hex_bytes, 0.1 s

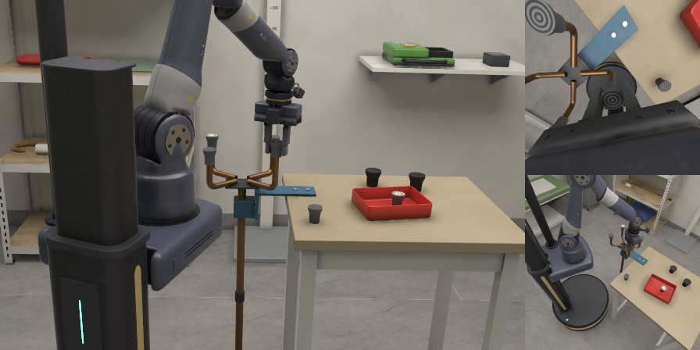R 50 451 1482, -1 100 -1, 93 0 -37, 33. Base. Camera 592, 1 33 94, 100 -3 0

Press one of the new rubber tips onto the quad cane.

8007FD814800800800C8E800800800
